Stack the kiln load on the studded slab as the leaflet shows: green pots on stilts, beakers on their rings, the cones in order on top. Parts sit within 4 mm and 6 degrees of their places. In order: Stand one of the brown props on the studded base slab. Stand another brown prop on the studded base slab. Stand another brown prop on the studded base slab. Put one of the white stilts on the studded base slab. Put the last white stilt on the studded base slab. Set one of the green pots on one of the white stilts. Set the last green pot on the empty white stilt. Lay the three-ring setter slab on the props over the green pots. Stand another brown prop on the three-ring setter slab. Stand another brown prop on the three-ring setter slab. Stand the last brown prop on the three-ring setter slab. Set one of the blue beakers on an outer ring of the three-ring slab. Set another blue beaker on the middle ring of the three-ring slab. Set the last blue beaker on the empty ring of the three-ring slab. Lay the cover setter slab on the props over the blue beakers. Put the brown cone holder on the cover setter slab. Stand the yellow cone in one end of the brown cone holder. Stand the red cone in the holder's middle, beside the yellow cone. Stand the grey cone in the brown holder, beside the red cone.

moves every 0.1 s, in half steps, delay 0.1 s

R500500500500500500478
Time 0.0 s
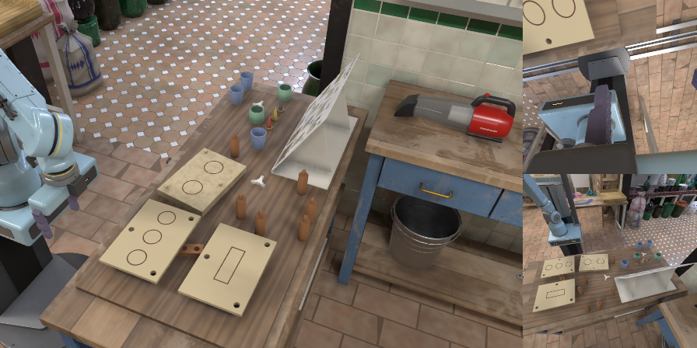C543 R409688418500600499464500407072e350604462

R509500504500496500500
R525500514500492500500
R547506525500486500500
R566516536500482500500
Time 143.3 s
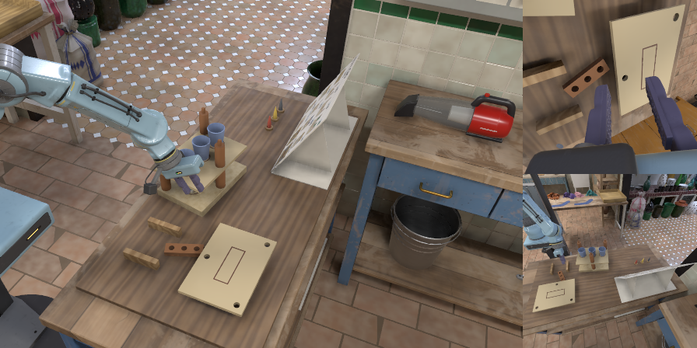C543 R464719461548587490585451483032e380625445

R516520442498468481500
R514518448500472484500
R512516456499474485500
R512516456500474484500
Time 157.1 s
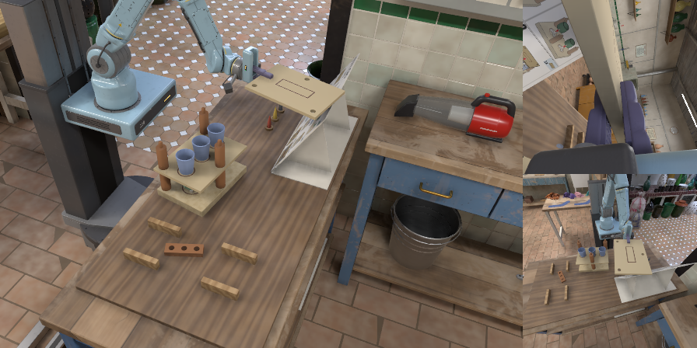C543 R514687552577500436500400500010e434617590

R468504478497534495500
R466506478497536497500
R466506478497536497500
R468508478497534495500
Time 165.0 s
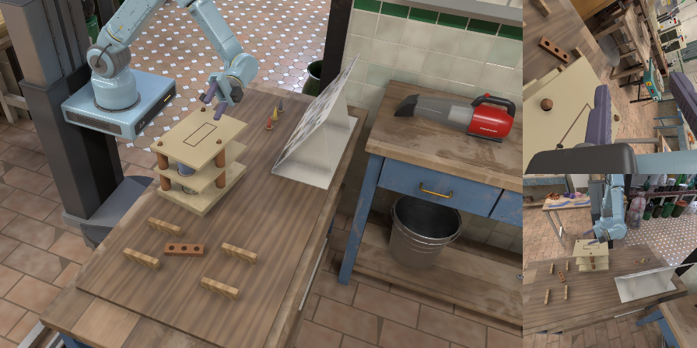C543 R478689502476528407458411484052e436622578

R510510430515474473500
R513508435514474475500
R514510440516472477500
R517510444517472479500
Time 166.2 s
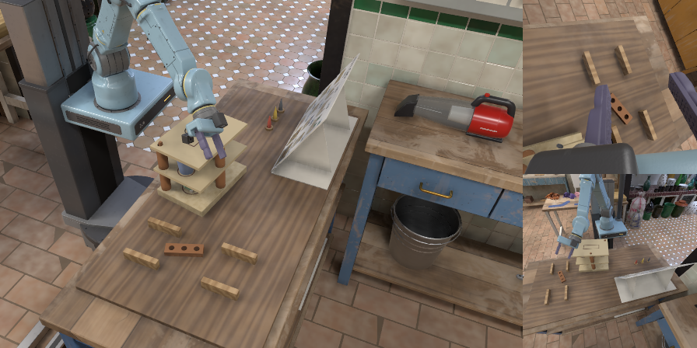C543 R485693470546558433456449426052e414621553

R500508490522468493500
R494512492524470495500
R487516495525470500500e501516478
R478518499526472504500
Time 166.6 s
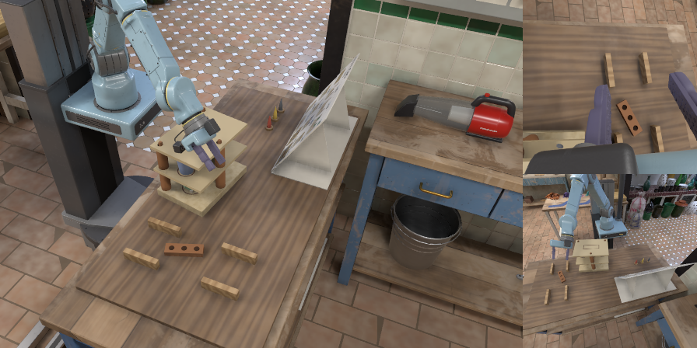C543 R484695468561565455473464411052e412624548

R469522503527474506500
R456526502528480511500
R450528503529482515500
R444530503530486519500
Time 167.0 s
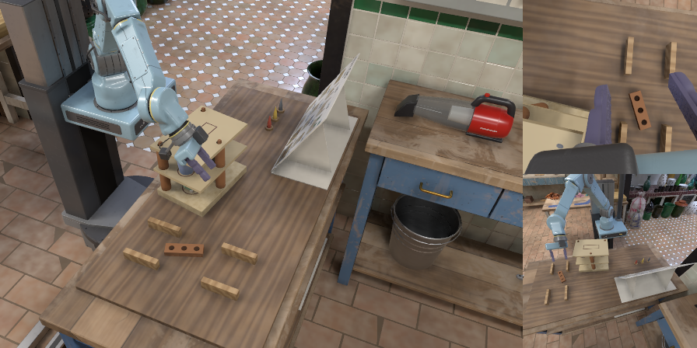C543 R477700468562576481492482402052e411628542

R441532499528490521500
R449544482521494517500
R460558462512496511500
R469576448507498506500
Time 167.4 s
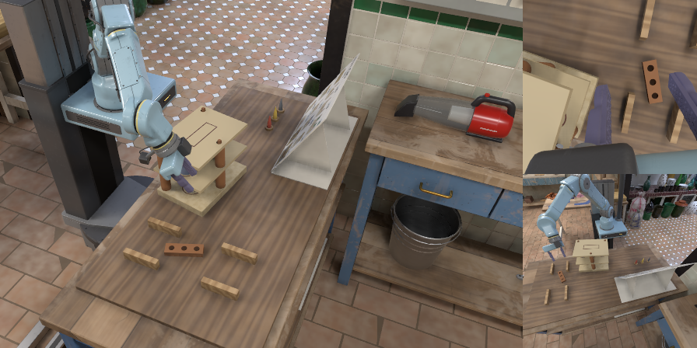C543 R465709466552585499499499400052e411636534

R480588446501500502500
R486598456
R489600467
R493598476
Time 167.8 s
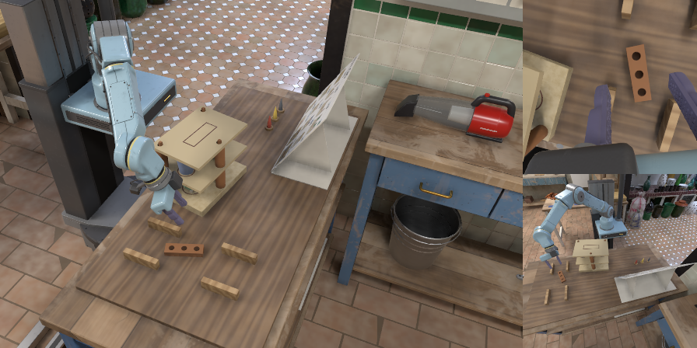C543 R460728455550586501500501400052e411652522

R497594485
R497574493e507546479
R499550498
R500526500
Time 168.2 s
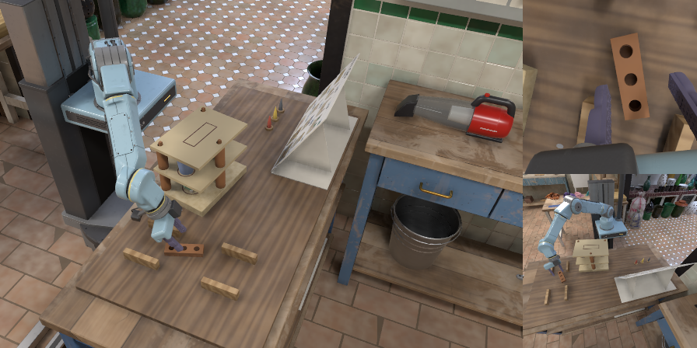C543 R460746452551586501500501400052e412662517

hold
hold
hold
R504510501
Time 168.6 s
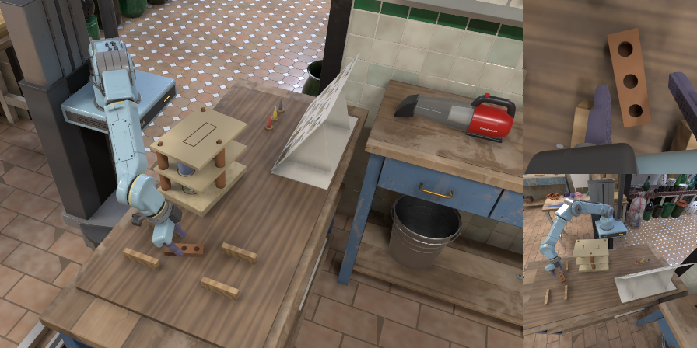C543 R460748452551586500500501400052e412663517

R508522500498500500489
R509530498
R505528497
R503522497
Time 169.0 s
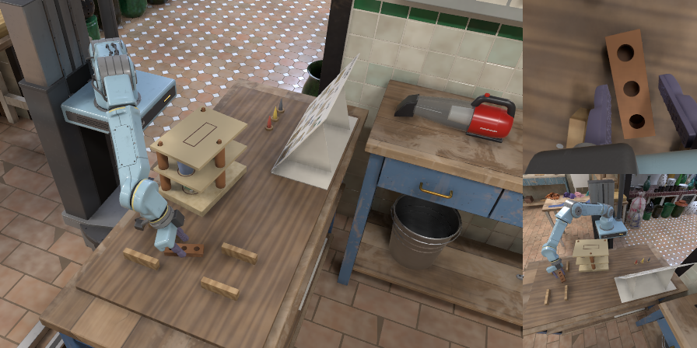C543 R461754451551586500500500400041e412666516

R501518496
hold
hold
R500500500500498500486
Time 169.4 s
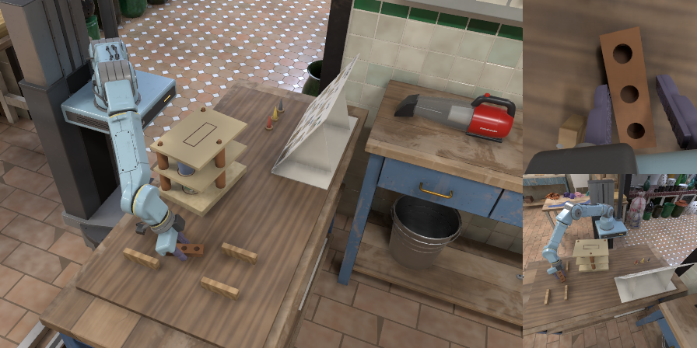C543 R461756451551586500500500400041e413668515

hold
hold
hold
hold
R500500500500500500493
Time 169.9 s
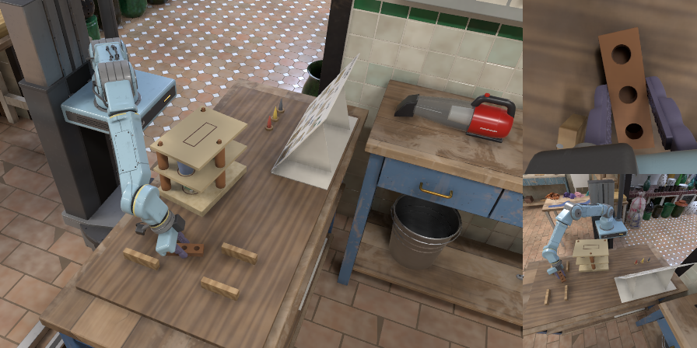C543 R461756451551586500501500400032e413669515

R500500500500500500504
hold
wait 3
R500484500500506500500
R500464498500512500500
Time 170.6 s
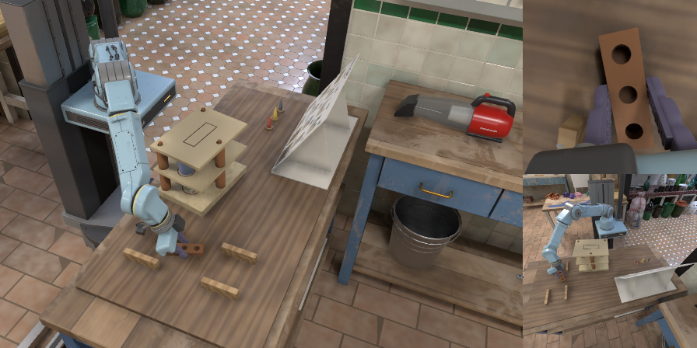C543 R461756451551586500500500400032e413668515

R499446498500520500500
R499436496500530500500
R501430496500536500500
R501428496500536500500
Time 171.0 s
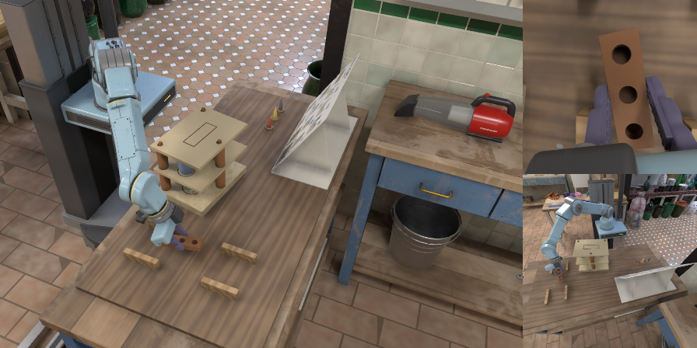C543 R461744450550586491482500402032e414656521

R499428496500538500500
R499430498500538502500
R500430500500536502500
R500430500498536500500
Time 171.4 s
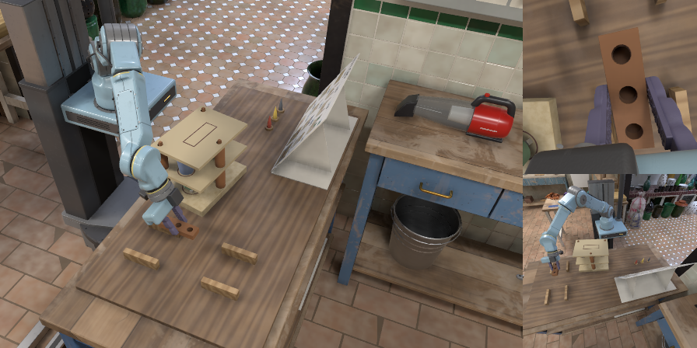C543 R461728450545586477454500411032e418644531

R501430506498538500500e534458555
R503430513500538500500
R505436524500538502500
R502440533500538502500
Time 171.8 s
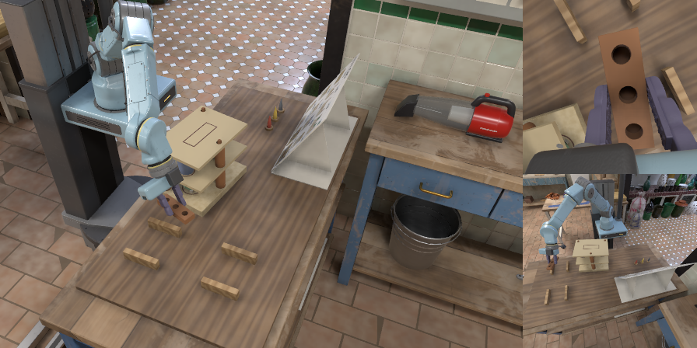C543 R461713452537586465431500428032e425635543

R508452547500536500500
R509466558500536500500
R510478564500538502500
R511484566500538502500
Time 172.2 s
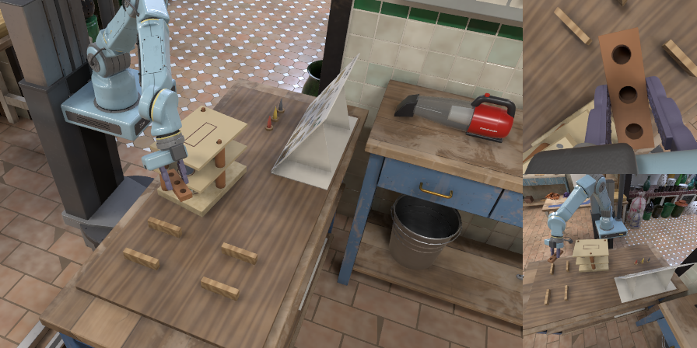C543 R462704463526586456413501450032e433628560

R511486566500538502500
R509486568500536502500
R512488571500538502500
R510488570500538502500
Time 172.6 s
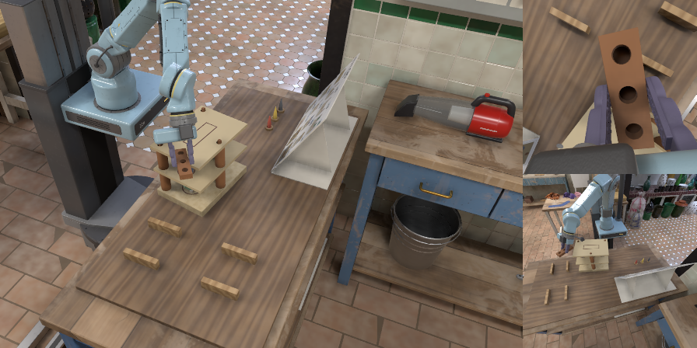C543 R464701477512586450403501477032e444628579

R511486568500538502500
R509486568500536500500e550530584
R510486570500538500500e548534583
R510488572500538502500
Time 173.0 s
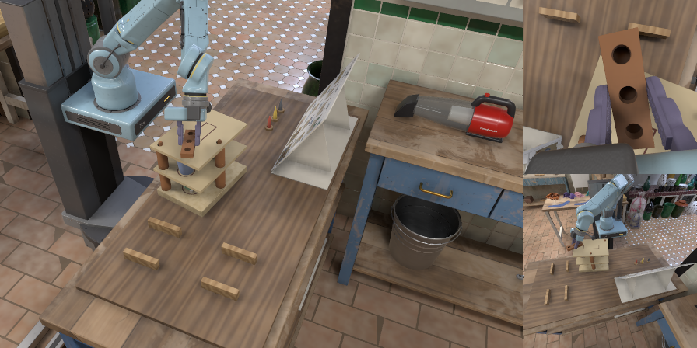C543 R466698492498586449400501506032e454633597

R510492570500538502500
R511500568500536500500
R509518560502536500500
R503536548501534502500
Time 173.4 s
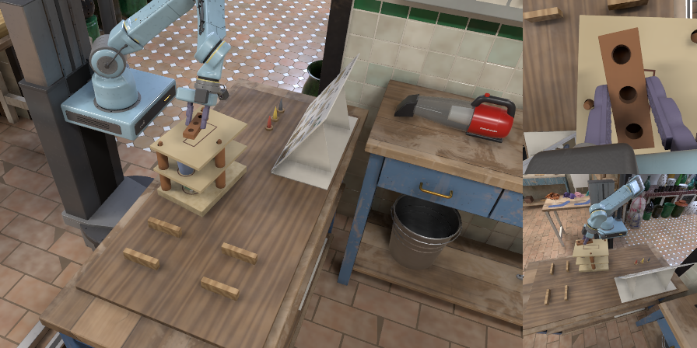C543 R468697507484586451406501534032e461641612

R503540530501526502500
R501532513500518502500
R498516501500510500500
R500506500
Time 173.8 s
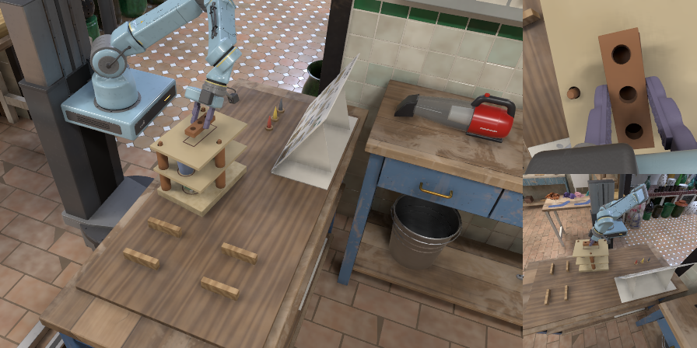C543 R468704512474586455414500551032e466649614

hold
hold
hold
hold
R500512500
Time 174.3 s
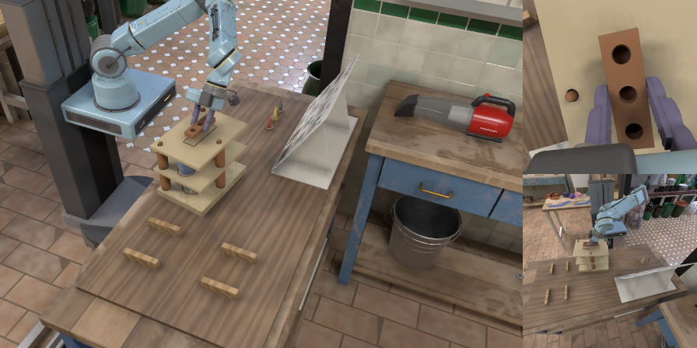C543 R468704512474586456414500551032e466649614

R500524500
R500526500
R500520500
hold
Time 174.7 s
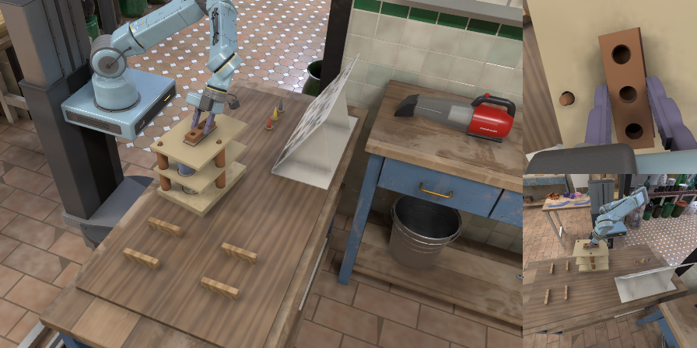C543 R468709512474586456414500551032e467651614

hold
R500504500502500499512
hold
R498502500500500500500
